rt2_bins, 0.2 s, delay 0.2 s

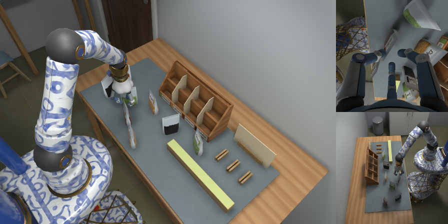R 436 173 169, 0 1 -100, 89 -45 0, 31, tips 0 -24 146, 20 12 147, -20 11 146. Base. Camera 65 -529 1078, 41 45 -79, 74 -67 0

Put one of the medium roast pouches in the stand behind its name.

0 128 128 128 128 128 128 200 128 128 128 128 128 128 128 128 128 128 128 128
